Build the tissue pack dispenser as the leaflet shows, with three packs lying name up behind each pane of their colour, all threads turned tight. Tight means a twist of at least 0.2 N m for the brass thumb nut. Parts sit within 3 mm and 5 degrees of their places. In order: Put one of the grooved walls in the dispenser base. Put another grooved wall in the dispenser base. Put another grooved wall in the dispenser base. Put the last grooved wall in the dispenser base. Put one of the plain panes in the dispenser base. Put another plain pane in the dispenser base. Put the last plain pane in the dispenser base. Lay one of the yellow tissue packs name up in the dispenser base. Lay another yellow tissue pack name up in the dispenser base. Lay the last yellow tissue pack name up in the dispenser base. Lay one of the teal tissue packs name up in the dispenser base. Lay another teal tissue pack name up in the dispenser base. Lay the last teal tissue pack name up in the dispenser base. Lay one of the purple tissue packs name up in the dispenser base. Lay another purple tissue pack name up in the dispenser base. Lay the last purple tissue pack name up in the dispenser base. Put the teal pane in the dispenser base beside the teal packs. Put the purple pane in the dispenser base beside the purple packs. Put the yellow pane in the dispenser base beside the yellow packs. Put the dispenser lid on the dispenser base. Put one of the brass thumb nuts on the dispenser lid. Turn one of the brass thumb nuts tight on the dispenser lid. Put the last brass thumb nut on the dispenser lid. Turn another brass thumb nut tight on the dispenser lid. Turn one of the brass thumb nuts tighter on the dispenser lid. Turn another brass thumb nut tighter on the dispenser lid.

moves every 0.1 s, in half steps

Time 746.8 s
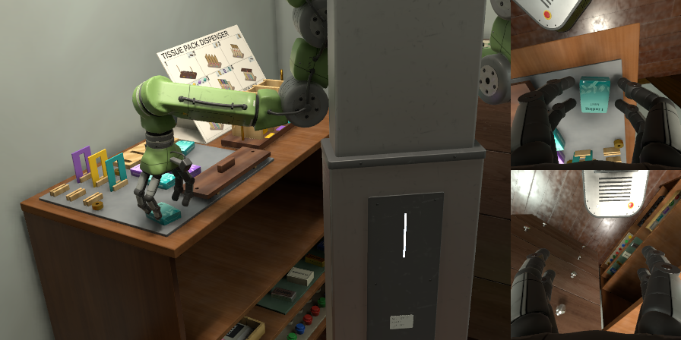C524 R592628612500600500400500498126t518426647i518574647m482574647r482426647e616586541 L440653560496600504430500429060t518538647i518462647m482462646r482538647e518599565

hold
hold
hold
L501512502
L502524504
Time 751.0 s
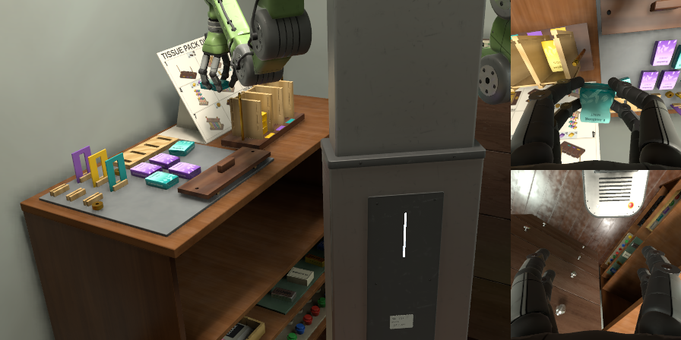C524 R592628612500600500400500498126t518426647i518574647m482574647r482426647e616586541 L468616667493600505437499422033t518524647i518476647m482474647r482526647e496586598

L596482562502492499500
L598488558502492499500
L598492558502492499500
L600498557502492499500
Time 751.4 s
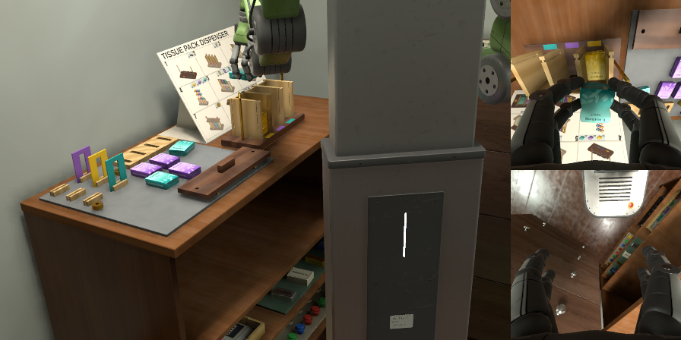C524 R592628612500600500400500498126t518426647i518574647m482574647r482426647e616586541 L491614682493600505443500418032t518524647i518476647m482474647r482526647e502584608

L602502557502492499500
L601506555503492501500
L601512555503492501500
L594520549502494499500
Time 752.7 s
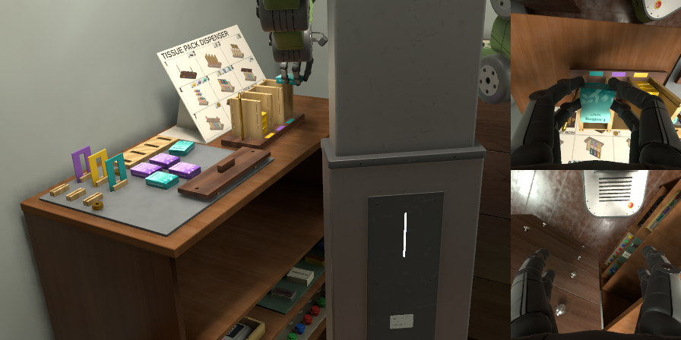C524 R592628612500600500400500498126t518426647i518574647m482574647r482426647e616586541 L522625700492600505450500413032t518524647i518476647m482474647r482526647e517581622

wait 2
L498496496
hold
L498498496
hold
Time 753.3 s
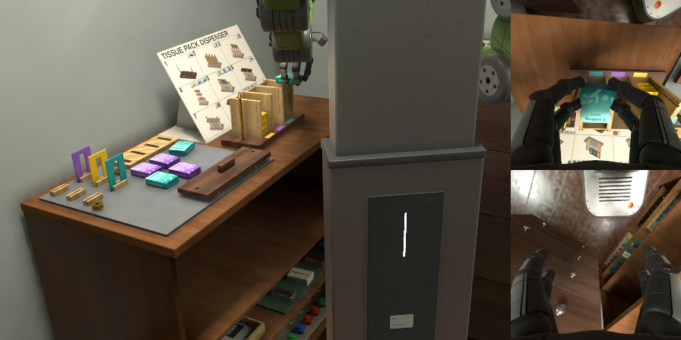C524 R592628612500600500400500498126t518426647i518574647m482574647r482426647e616586541 L522625699492600505450500413032t518524647i518476647m482474647r482526647e517581622

hold
L500510500500498500500
L500526500500494500500
L499548498
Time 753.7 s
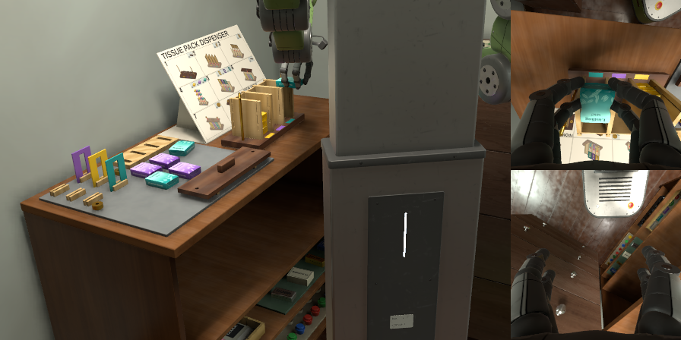C524 R592628612500600500400500498126t518426647i518574647m482574647r482426647e616586541 L522629700491600504452500412032t518524647i518476647m482474647r482526647e517581622

L499566498
L499580498
L497582499
L497578499
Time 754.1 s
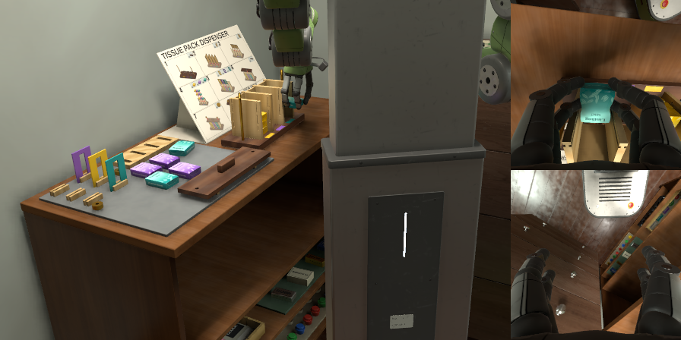C524 R592628612500600500400500498126t518426647i518574647m482574647r482426647e616586541 L522643700491600504453499412032t518524647i518476647m482474647r482526647e516583621

L497570499
L499550498
L499530498
L499512498
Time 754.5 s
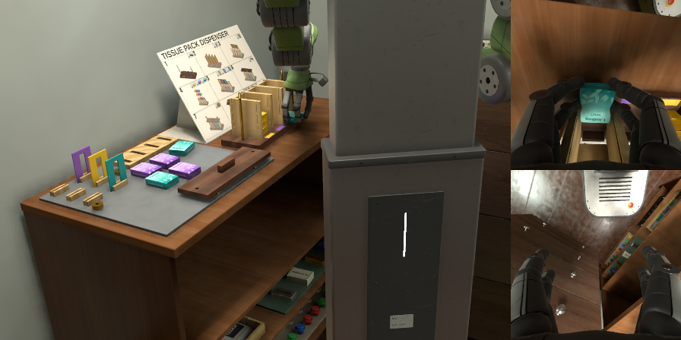C524 R592628612500600500400500498126t518426647i518574647m482574647r482426647e616586541 L521655700491600504453500412032t518524647i518476647m482474647r482526647e516583621

hold
hold
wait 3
Lt500503500i500497500m500499500r500501500
Lt500509500i500491500m500492500r500507500
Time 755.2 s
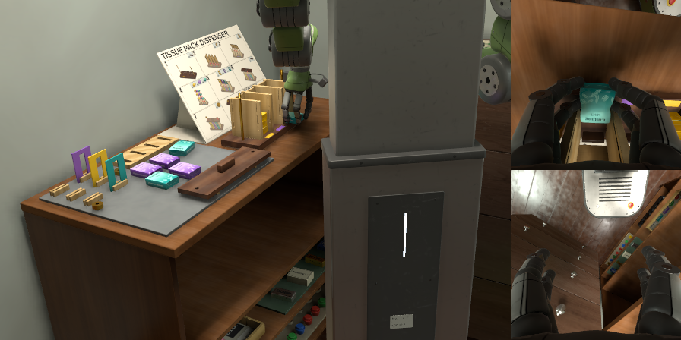C524 R592628612500600500400500498126t518426647i518574647m482574647r482426647e616586541 L521655700491600504453500412035t518526647i518475647m482473647r482527647e516583621

Lt500513500i500487500m500489500r500511500
Li500489500m500489500r500510500
Lm500494500
hold
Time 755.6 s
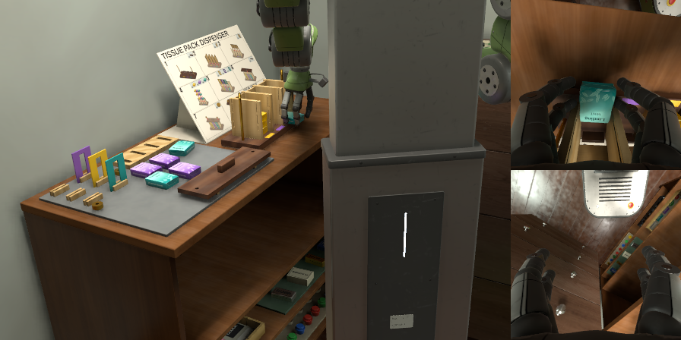C524 R592628612500600500400500498126t518426647i518574647m482574647r482426647e616586541 L521655700491600505452500412059t518538647i518463647m482462647r482538647e516583621

hold
L499496498
L499484498
L500470496
L497460477500506500500
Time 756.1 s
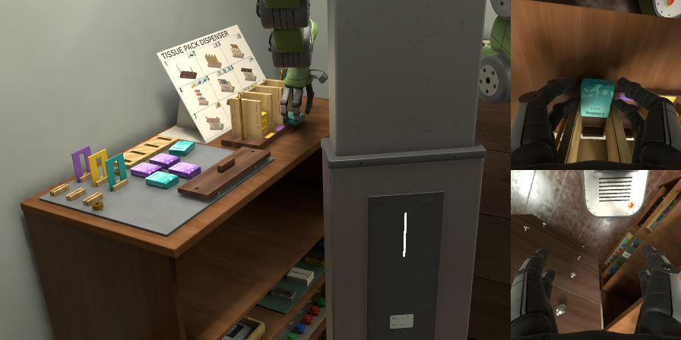C524 R592628612500600500400500498126t518426647i518574647m482574647r482426647e616586541 L521652700492600505453500412059t518538647i518463647m482462647r482538647e516584621

L491460451500514500500
L483470421499524498500
L474480399499532498500
L465492390497538499500
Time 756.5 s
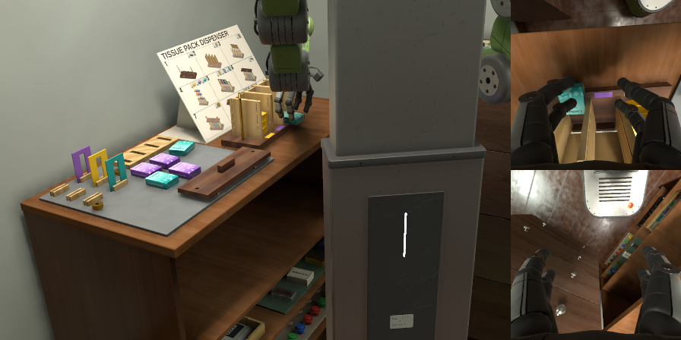C524 R593629612500600500400500498126t518426647i518574647m482574647r482426647e616586541 L518646686493600506439501421059t518538647i518462647m482462647r482538647e513594606

L457498392498540501500
L444504401498544501500
L433506410496548500500
L420508424496550500500
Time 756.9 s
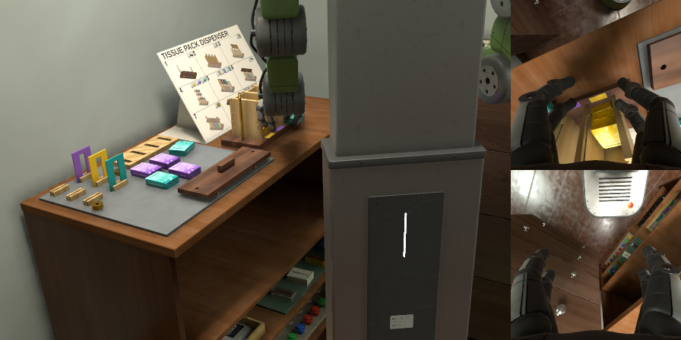C524 R592628612500600500400500498126t518426647i518574647m482574647r482426647e616586541 L506646663496600507415501447059t518538647i518462647m482462647r482538647e509602585

L407508439498552501500
L398510457498550501500
L394510470498548501500
L389508484498548501500
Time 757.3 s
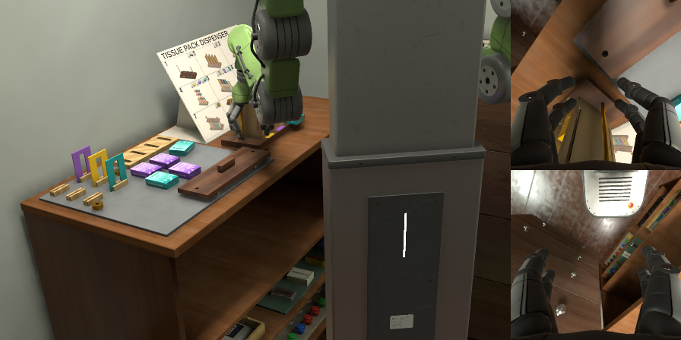C524 R592628612500600500400500498126t518426647i518574647m482574647r482426647e616586541 L487648655499600508403501476059t518538647i518462647m482462647r482538647e505603577

L386506492499544503500
L386504499497540504500
L384504504497536504500
L383502507498532501500
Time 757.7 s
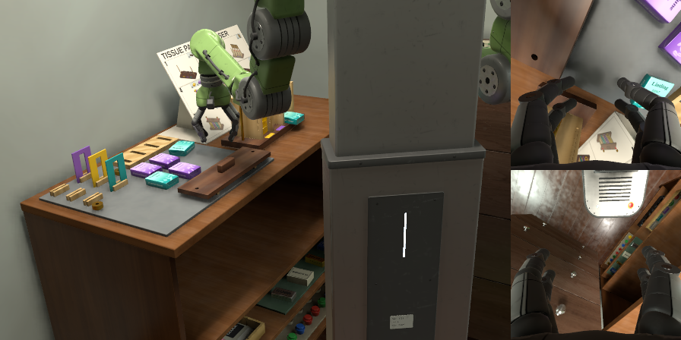C524 R592628612500600500400500498126t518426647i518574647m482574647r482426647e616586541 L461649655501600506400501509059t518538647i518462647m482462647r482538647e498601583

L384504509498530501500
L389508510499528503500
L401514511499526503500
L427514510501520502500
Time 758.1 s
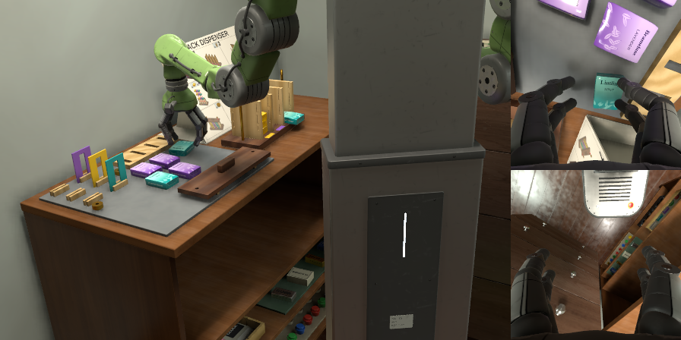C524 R592628612500600500400500498126t518426647i518574647m482574647r482426647e616586541 L438652657503600505404501528059t518538647i518462647m482462647r482538647e486596593

L453510508501514502500
L479506502499508503500
hold
hold
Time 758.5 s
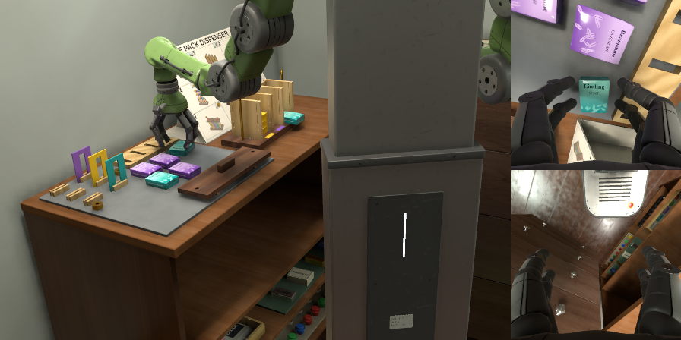C524 R592628612500600500400500498126t518426647i518574647m482574647r482426647e616586541 L434653658503600504406501533059t518538647i518462647m482462647r482538647e482594596

hold
hold
hold
L503498501
L504498500
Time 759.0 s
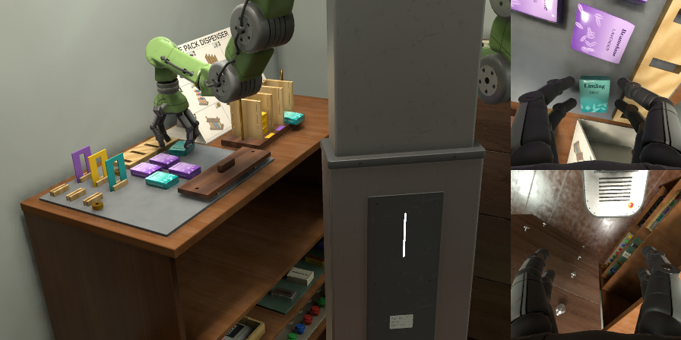C524 R592628612500600500400500498126t518426647i518574647m482574647r482426647e616586541 L434653658502600504406501533059t518538647i518462647m482462647r482538647e482594596

hold
hold
hold
L503510496503500501500
L503522496
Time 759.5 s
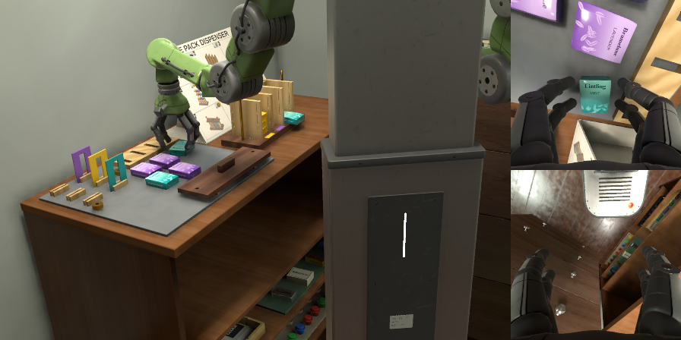C524 R592628612500600500400500498126t518426647i518574647m482574647r482426647e616586541 L435655658502600505406500533059t518538647i518462647m482462647r482538647e483594595

L504530494
L503526496
L501516497
hold
